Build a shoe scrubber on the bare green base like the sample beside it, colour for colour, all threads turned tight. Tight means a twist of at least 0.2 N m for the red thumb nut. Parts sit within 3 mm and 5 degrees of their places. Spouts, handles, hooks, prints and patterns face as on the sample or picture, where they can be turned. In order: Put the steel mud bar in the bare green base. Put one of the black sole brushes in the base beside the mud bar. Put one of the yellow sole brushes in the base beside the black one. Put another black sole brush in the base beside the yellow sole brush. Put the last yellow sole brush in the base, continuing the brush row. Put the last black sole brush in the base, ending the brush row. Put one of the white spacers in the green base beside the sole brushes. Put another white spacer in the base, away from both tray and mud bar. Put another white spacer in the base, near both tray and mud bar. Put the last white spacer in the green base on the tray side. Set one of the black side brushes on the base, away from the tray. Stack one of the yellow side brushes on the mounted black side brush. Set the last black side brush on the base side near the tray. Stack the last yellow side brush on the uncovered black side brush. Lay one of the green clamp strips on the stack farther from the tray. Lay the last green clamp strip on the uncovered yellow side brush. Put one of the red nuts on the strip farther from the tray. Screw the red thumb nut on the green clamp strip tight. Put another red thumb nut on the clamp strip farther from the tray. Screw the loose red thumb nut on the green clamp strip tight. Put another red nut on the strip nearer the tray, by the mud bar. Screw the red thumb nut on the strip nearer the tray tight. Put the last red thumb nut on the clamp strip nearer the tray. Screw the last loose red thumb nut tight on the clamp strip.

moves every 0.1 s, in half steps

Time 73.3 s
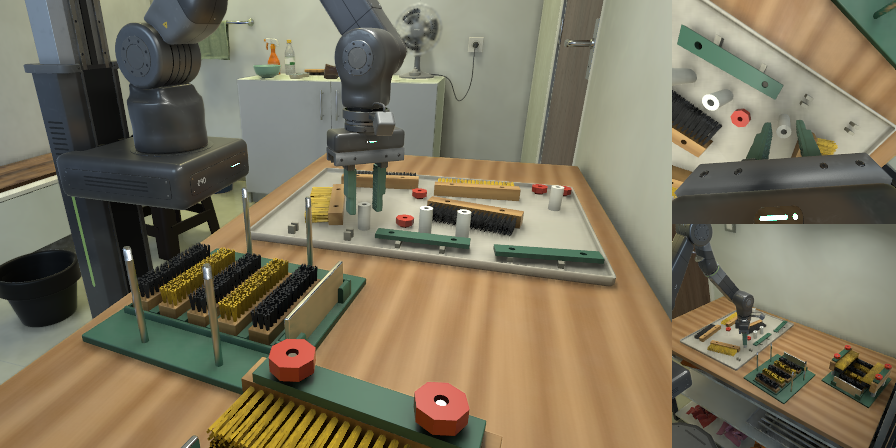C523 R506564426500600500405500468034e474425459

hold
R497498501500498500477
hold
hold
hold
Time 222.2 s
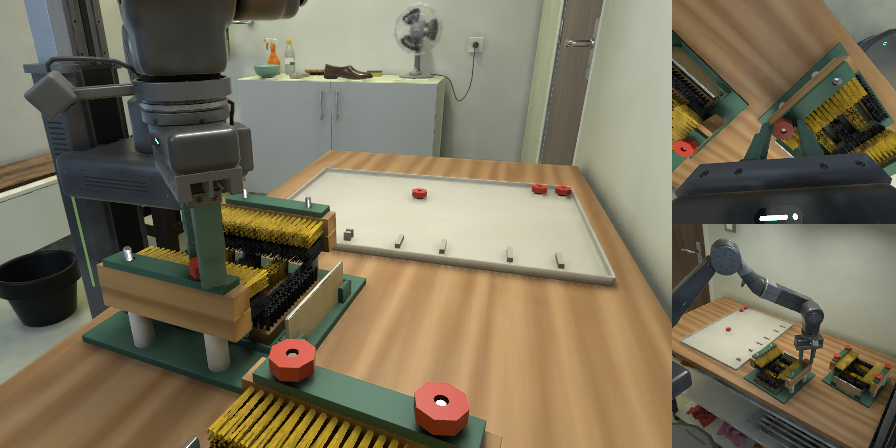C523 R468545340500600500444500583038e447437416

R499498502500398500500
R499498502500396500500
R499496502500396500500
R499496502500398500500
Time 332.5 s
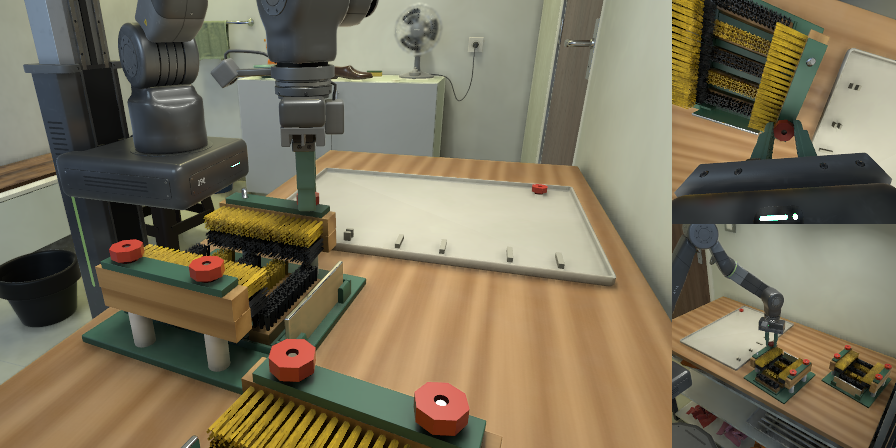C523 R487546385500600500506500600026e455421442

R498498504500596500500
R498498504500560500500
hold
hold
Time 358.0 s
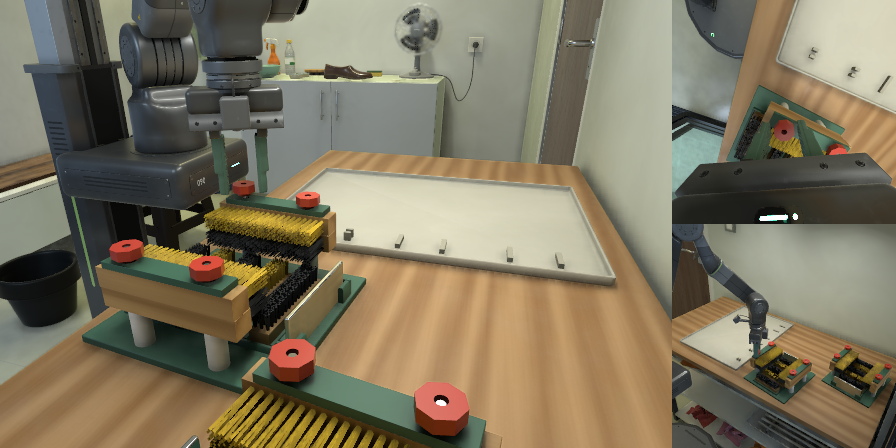C523 R466545394500600500598500518037e443413447

R499498502
R499498502498502499478
hold
R499498502500500500500
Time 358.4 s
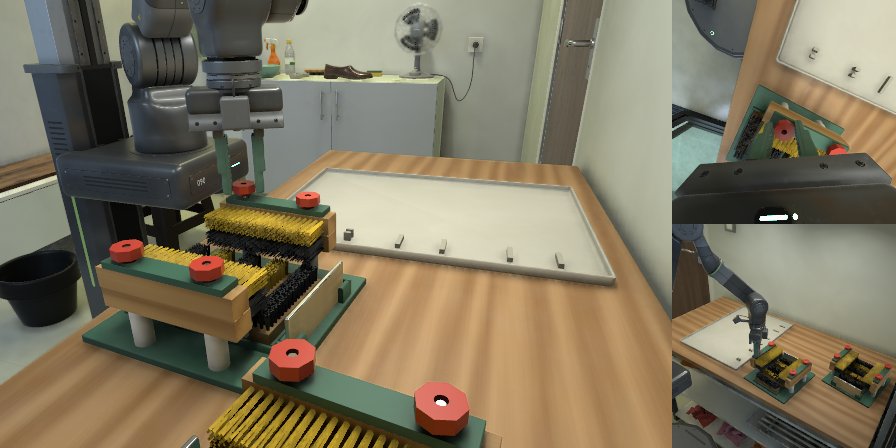C523 R466545394501600500598500518027e443413447

R499498502
hold
hold
R499498502500544500500
R499498502500588500500
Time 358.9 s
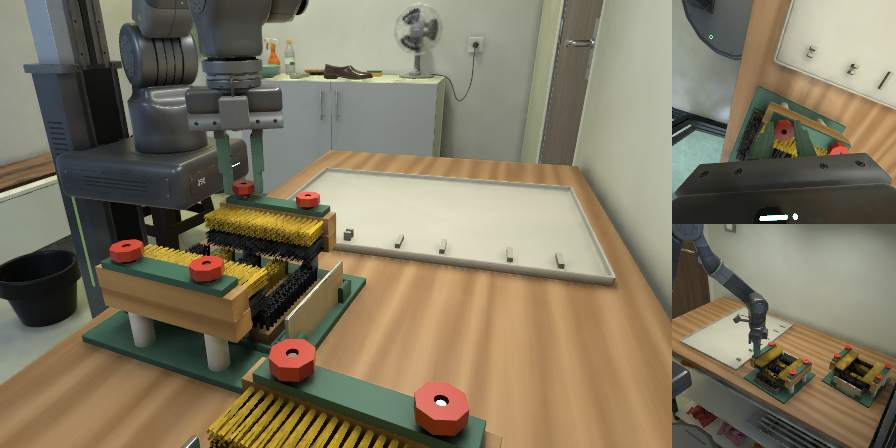C523 R466545394500600500600500505026e443413447

R499498502500602500500
R499498502500602500500
R496498503500602500500
R496498503500602500500
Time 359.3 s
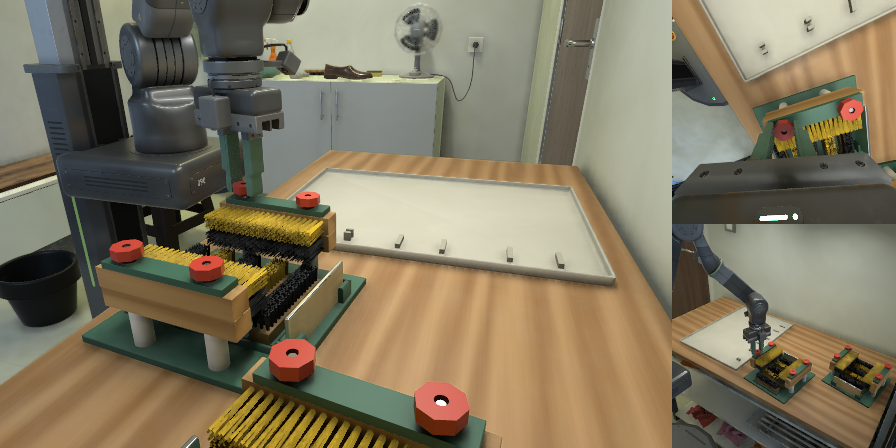C523 R466545394500600500574499433026e444413447

R496498503503602499500
R496498503501604498500
R496498503500604500500
R496498505501602498500
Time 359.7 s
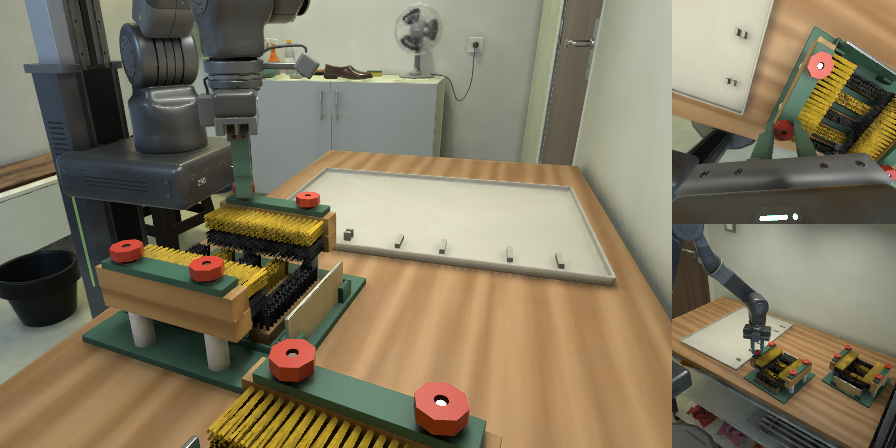C523 R466545394500600500505500400026e444413447

R496498505501602498500
R496498505501604498500
R496498505501604498500
R497498505501602498500
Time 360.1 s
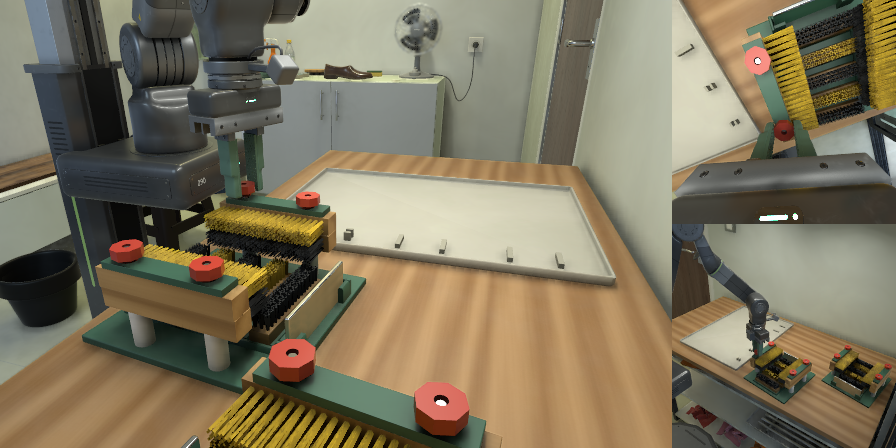C523 R466545394500600499433500426026e444413447

R497498505501602498500
R497498505501604498500
R497498505501604498500
R497498505501602498500
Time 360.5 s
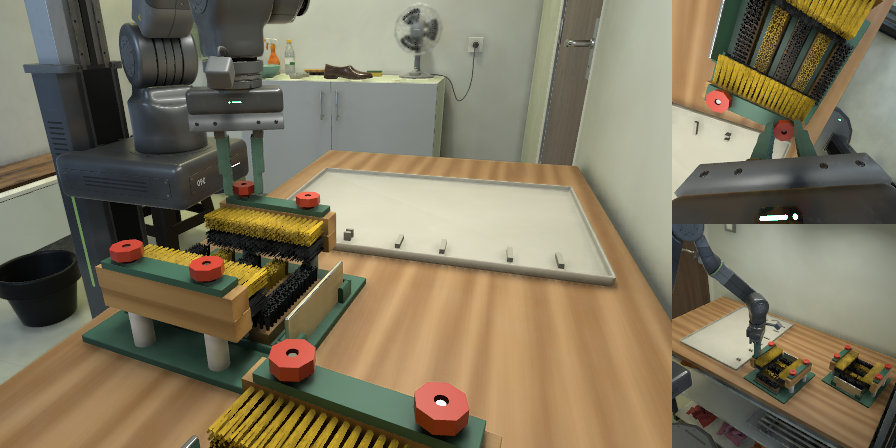C523 R466545394500600500400500495026e444413447

R499498506501602498500
R499498506501604498500
R499498506501604498500
R499498506501602498500
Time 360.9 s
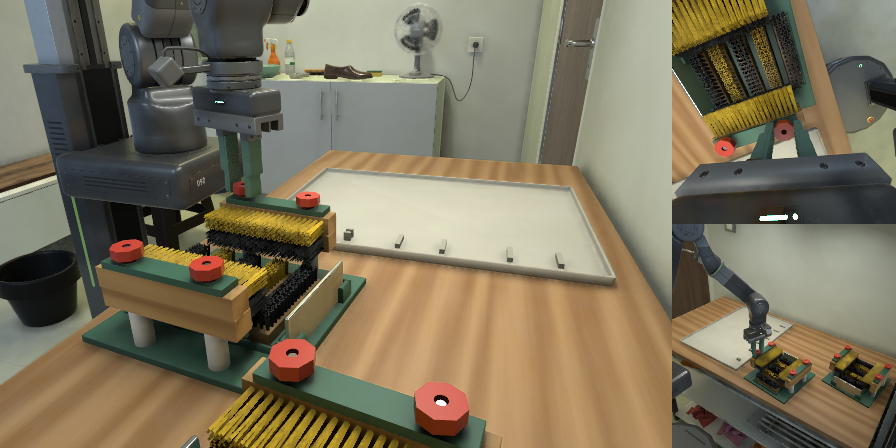C523 R465545394500600500426500567026e444413447

R499498506501602498500
R499498506501602498500
R500498504499604497500
R500498504499604497500
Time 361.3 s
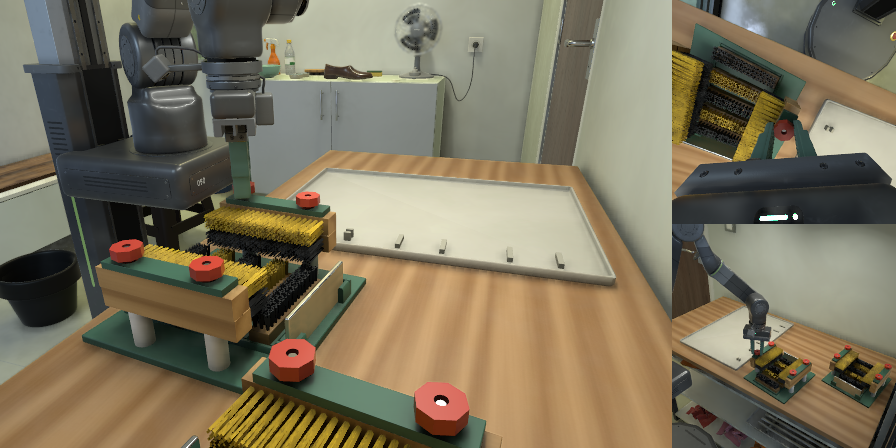C523 R465545394500600500495500600026e444413447

R500498504500602500500
R500498504500596500500
R500498504498560499500
hold
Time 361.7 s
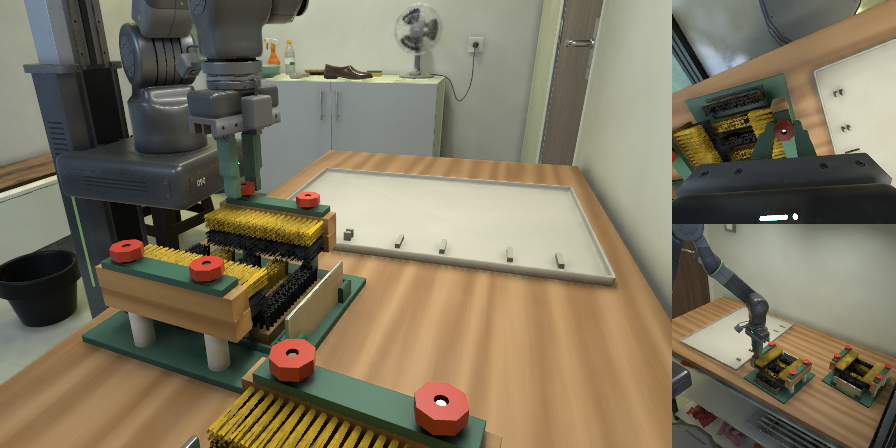C523 R465545394500600500556500583026e444413447

hold
hold
R501498503500500500511
hold
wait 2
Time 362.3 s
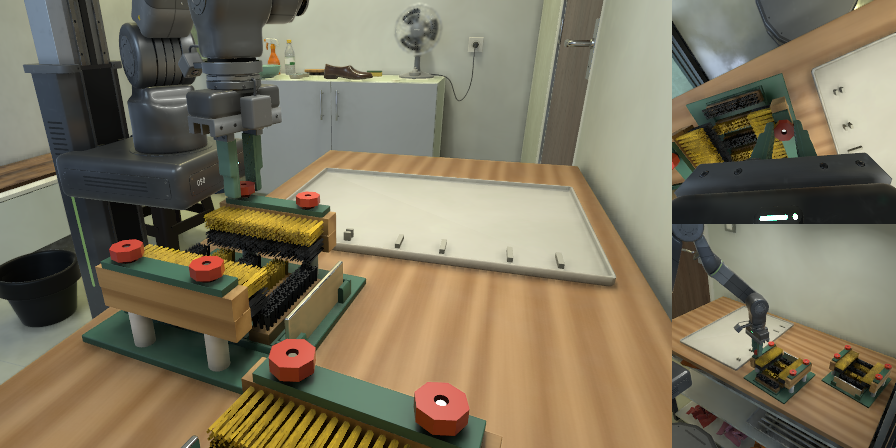C523 R466545394500600500557500582035e444413447

hold
hold
hold
hold
R499498502498456499500
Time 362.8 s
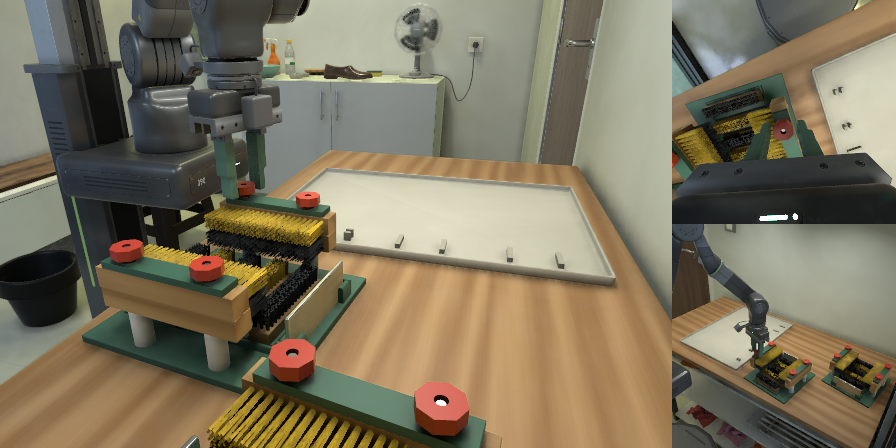C523 R466545394500600500553500585037e444413447

R499498502498412499500
R498498504500398500500
R499500502500398500500
R499500502500398500500
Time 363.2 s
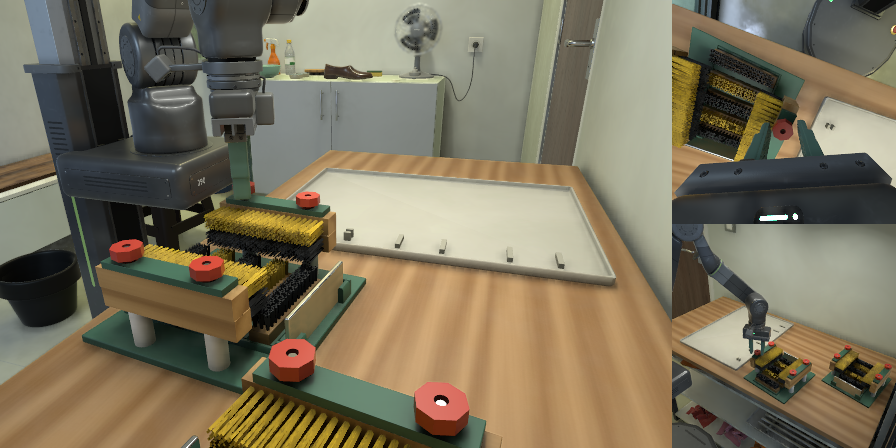C523 R466545394500600500479500598037e444413447

R499498502500398500500
R499498502500398500500
R499498502500396500500
R499500502500396500500
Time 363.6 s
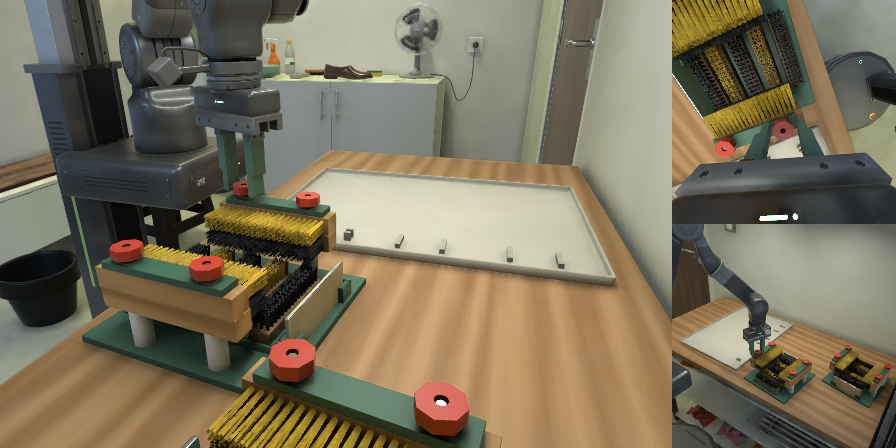C523 R466545394500600500416500554037e444413447

R499498502500398500500
R499498502498398499500
R499498502498398499500
R499500502500398500500
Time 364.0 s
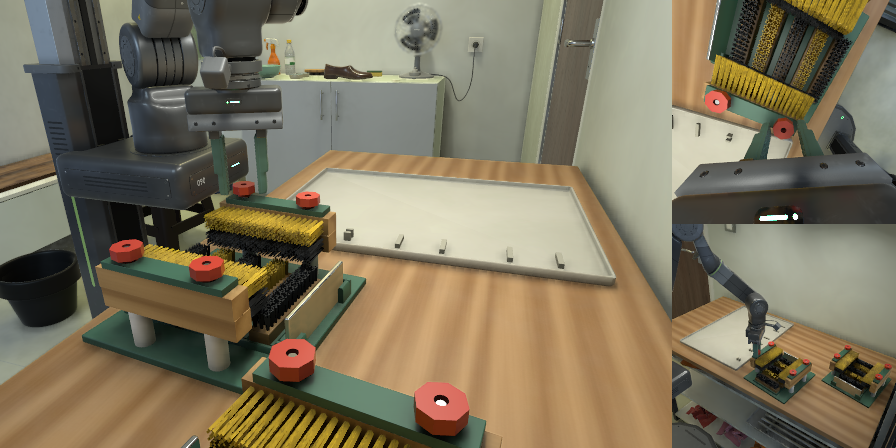C523 R466545394501600500402501479037e443413447

R499500502500396500500
R499498502500396500500
R499498502499398502500
R499498502498398499500
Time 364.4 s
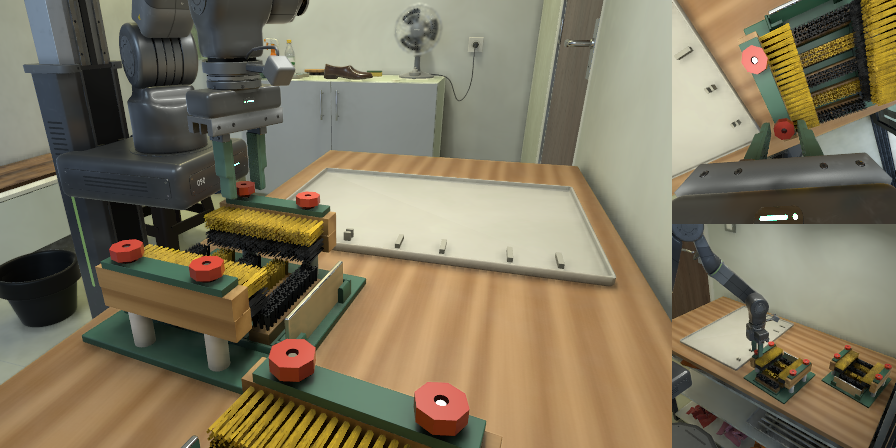C523 R466545394500600500446500416037e444413447

R498498504500398500500
R499498502500398500500
R499500502498398499500
R499500502498398499500
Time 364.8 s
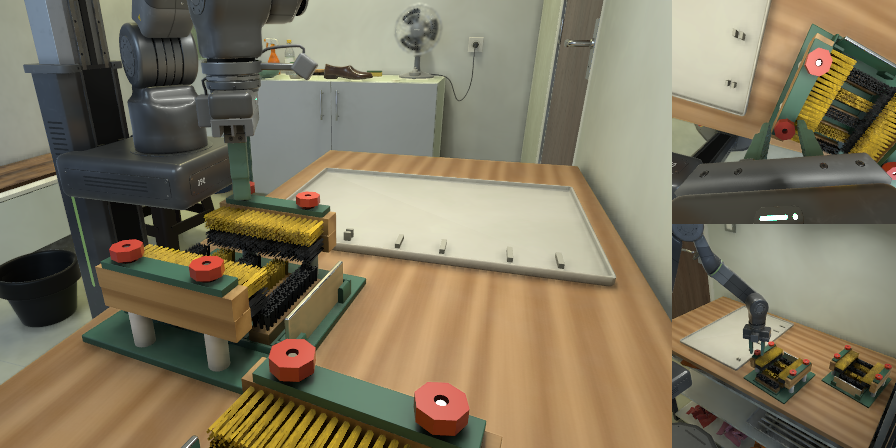C523 R465545394501600500520500402037e443413447

R499498502500396500500
R499498502500396500500
R499498502498398499500
R499498502498398499500
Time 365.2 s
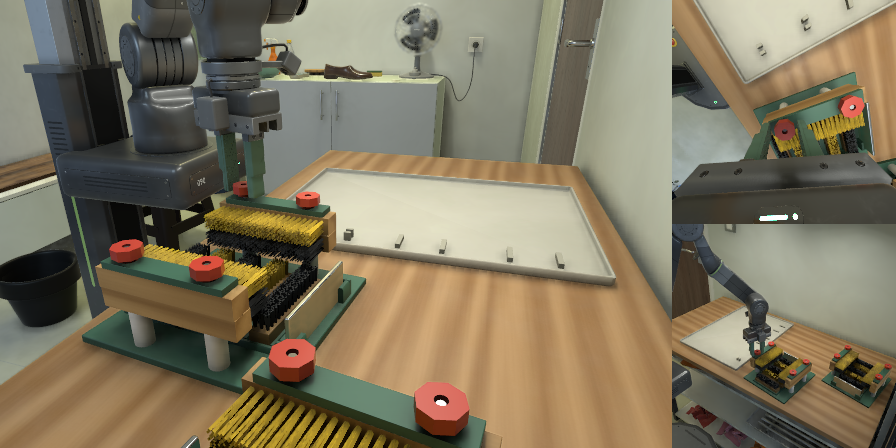C523 R466545394501600500584500445037e443413447

R499498502499398502500
R499500502499398502500
R499500502500404500500
R499498502501440498500
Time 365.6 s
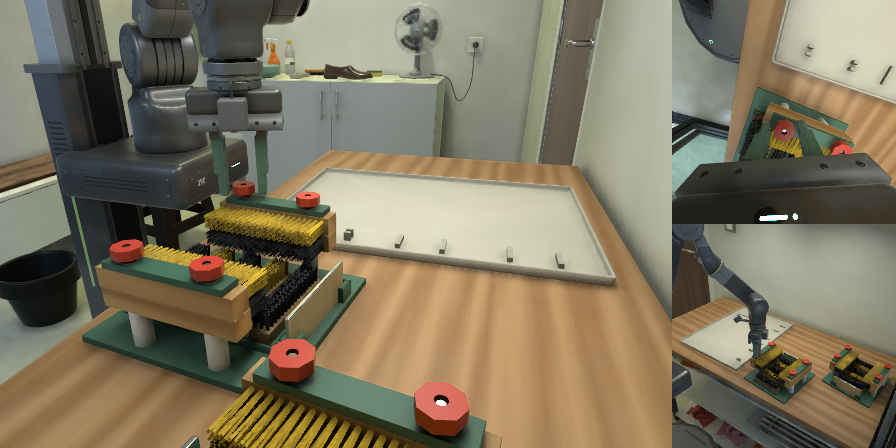C523 R466545394500600500599500514037e444413447

hold
R499498502498498499500
R499498502498500499478
R498498504500500500500
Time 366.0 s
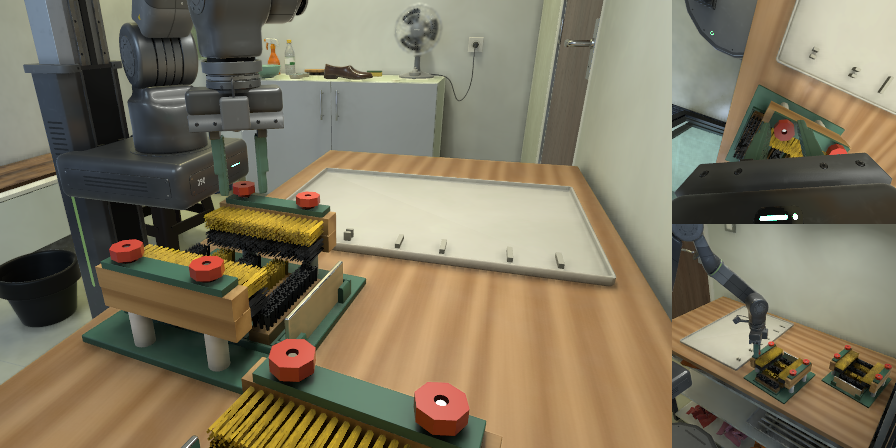C523 R466545394501600500598499518037e443413447

hold
hold
R499500502
hold
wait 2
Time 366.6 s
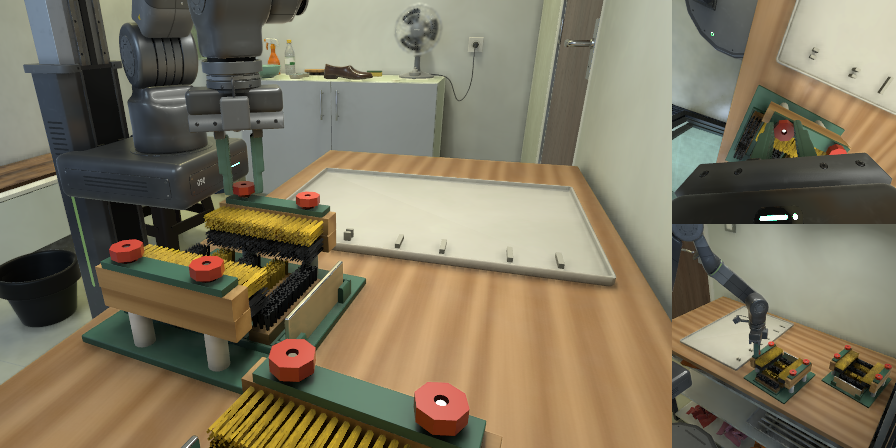C523 R466545394500600500598500518026e443413447

R499500502500544500500
R499500502500588500500
R499500502500602500500
R499500502500602500500
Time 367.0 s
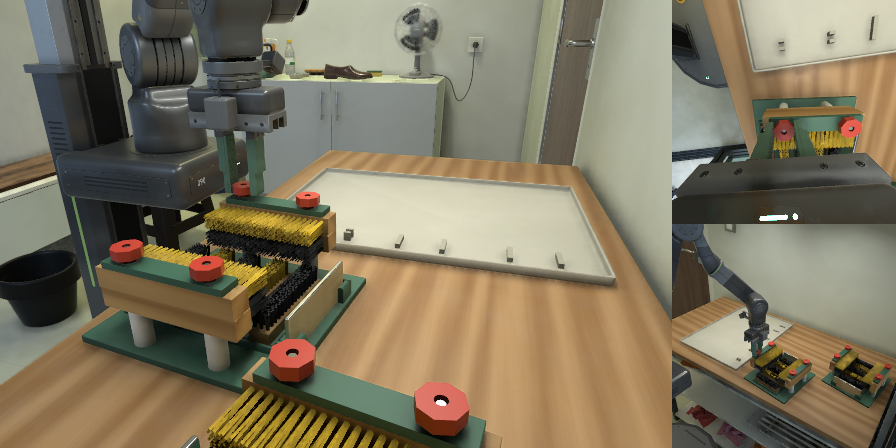C523 R466545394501600500590499457026e444413447

R497500501500602500500
R497500501500602500500
R496500503500602500500
R496500503500604500500
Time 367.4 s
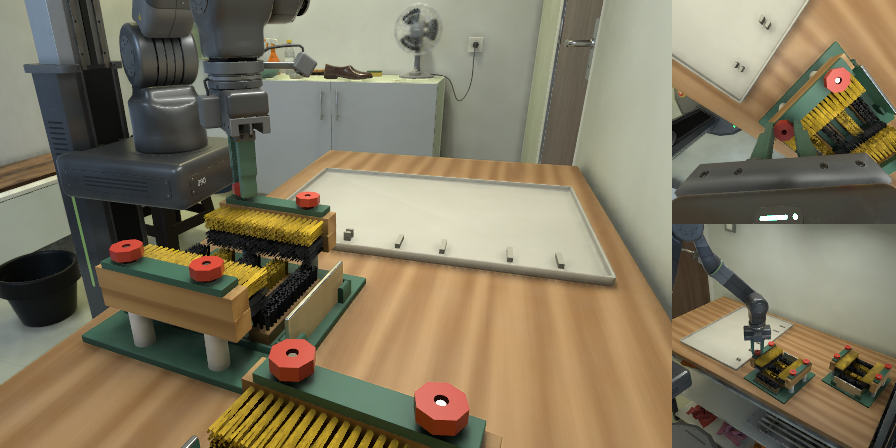C523 R466545394500600500534499406026e444413447

R496500503502604501500
R496500505503602499500
R496500505501602498500
R496500505500604500500
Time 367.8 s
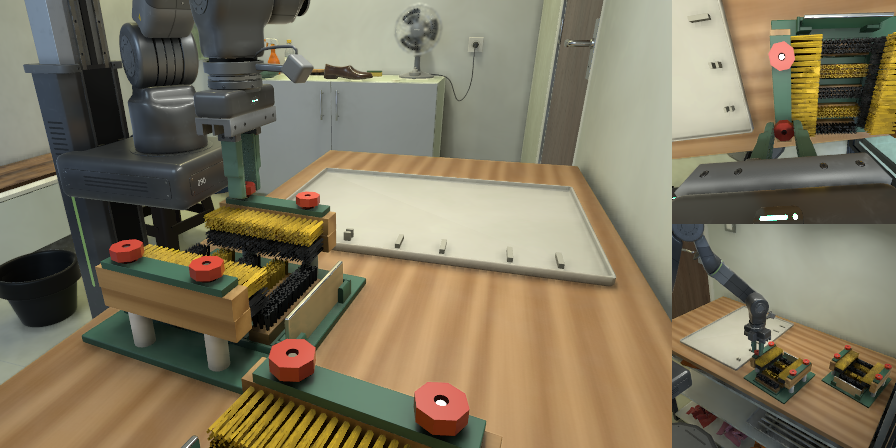C523 R466545394500600499458500409026e444413447

R496500505501604498500
R497500507501602498500
R497500507501602498500
R497500507501604498500
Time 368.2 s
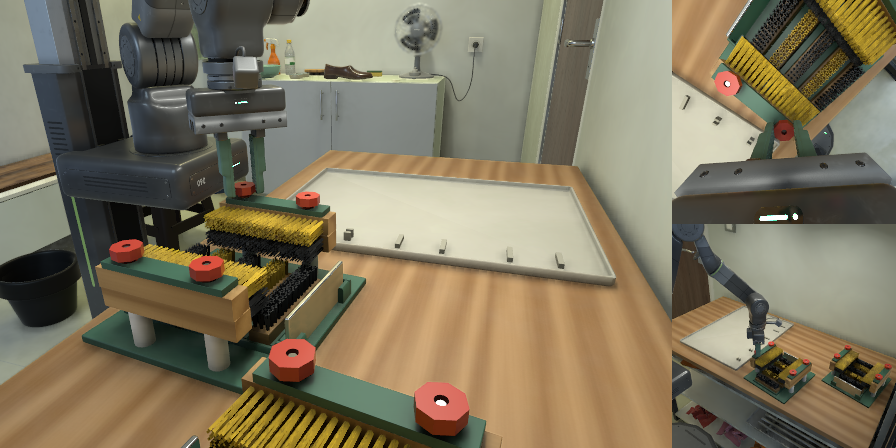C523 R466545394500600499406500466026e444413447

R497500507501604498500
R498500508501602498500
R498500508501602498500
R498500508501604498500
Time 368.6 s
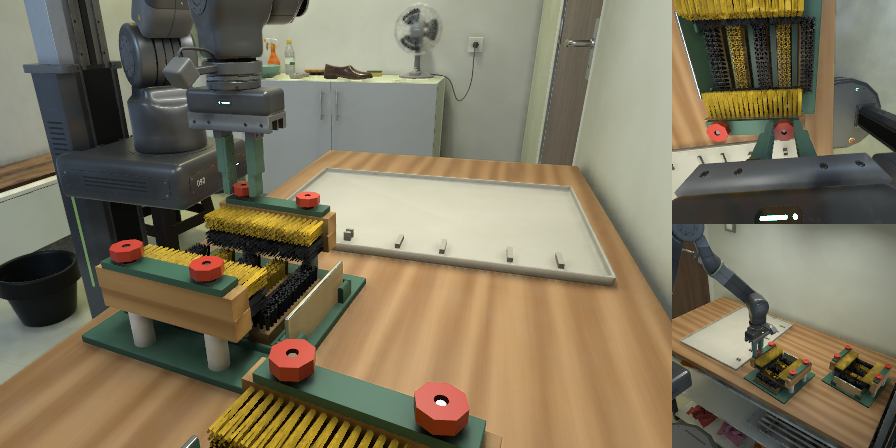C523 R465545394500600500410500543026e444413447

R499500506501604498500
R501500507501602498500
R501500507501602498500
R501500507501602498500
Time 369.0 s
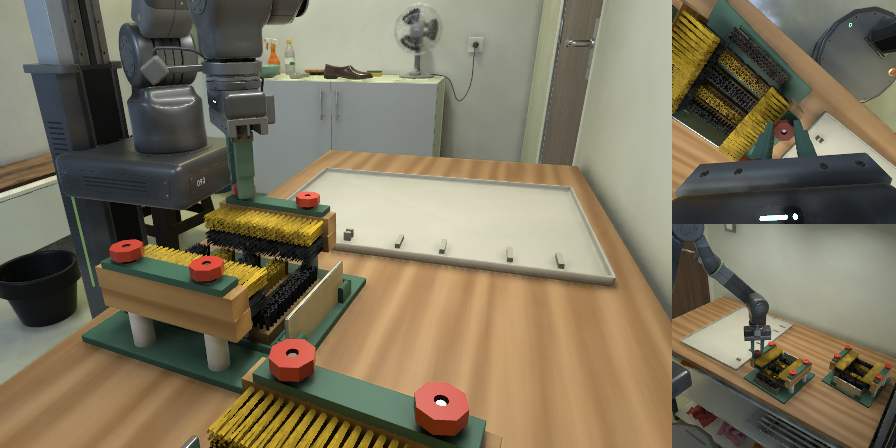C523 R465545394499600500466500594026e444413447

R502500505501604498500
R502500505501604498500
R502500505499602497500
R503500504499596497500
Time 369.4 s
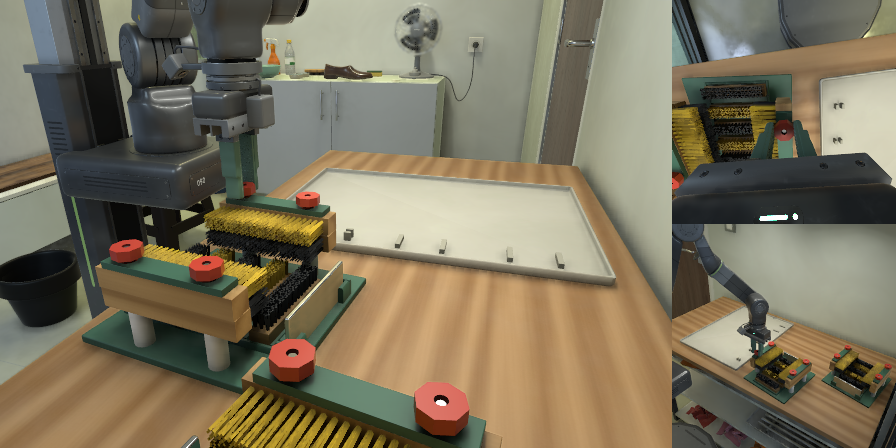C523 R465545394500600500534500594026e444413447

R503500504499560497500
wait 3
R501500503499500497511
hold
hold
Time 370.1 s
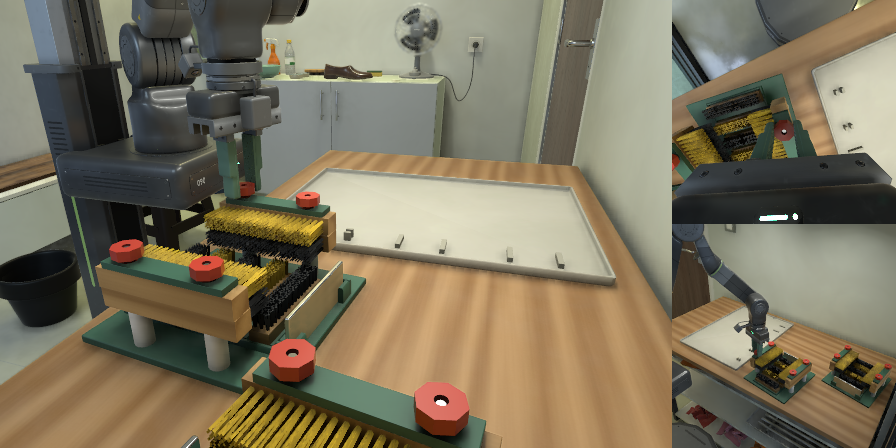C523 R465545394500600500558500582026e444413447

hold
hold
hold
hold
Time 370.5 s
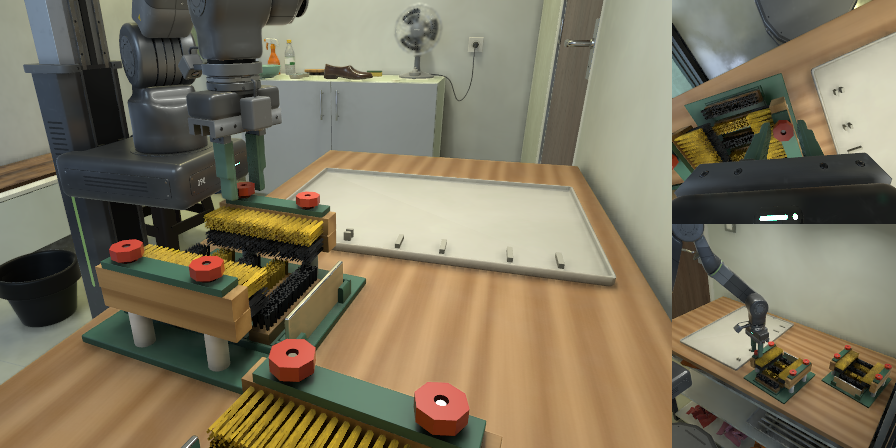C523 R466545394501600500558500582037e444413447

hold
R499498502500456500500
R499498502499412502500
R499498502500398500500
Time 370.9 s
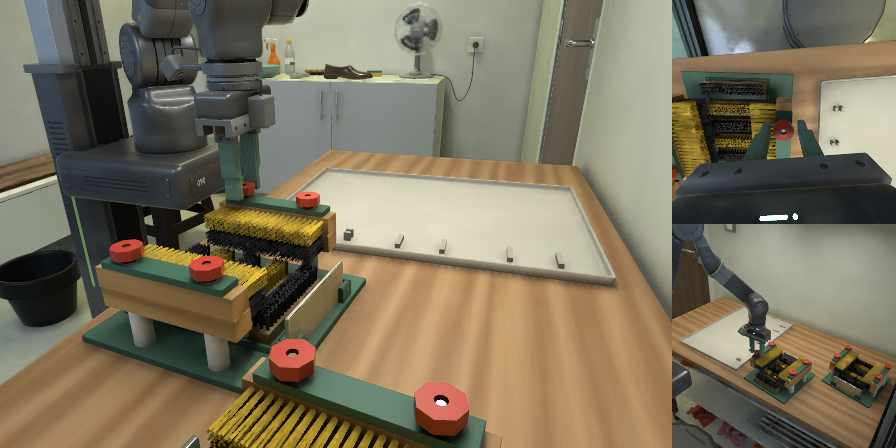C523 R465545394500600500518500598037e444413447

R501498503500398500500
R499498502498398499500
R499498502498398499500
R499498502500398500500
